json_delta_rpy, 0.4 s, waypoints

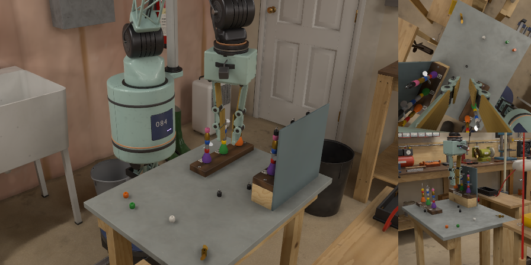R 687 -238 190, -1 2 -100, -95 -32 0, 30. Camera 1332 -1043 682, -62 66 -43, 73 69 1

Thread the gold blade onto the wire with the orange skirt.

{"arm": {"position": {"x": 70.5, "y": -122.8, "z": -51.3}, "rotation": {"roll": -1.2, "pitch": -0.7, "yaw": 9.2}}}
